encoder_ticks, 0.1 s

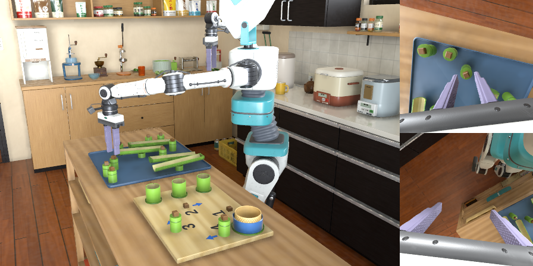R joints 145 63 -105 121 -51 106 -120, 299 -270 374, 0 0 -100, 0 100 0, 128. L joints 88 37 -100 48 -84 80 70, 603 379 91, 0 0 -100, 87 -50 0, 42. Torso joints 387. Base. Camera -137 1858 656, 22 -93 -29, -97 -23 -1
3695,2768,849,3427,1464,3257,686,128,3046,2472,911,2593,1097,2962,2849,42,387,0,0,2048

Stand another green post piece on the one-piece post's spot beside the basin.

3695,2768,849,3427,1464,3257,686,128,3035,2470,911,2588,1095,2950,2846,42,387,0,0,2048
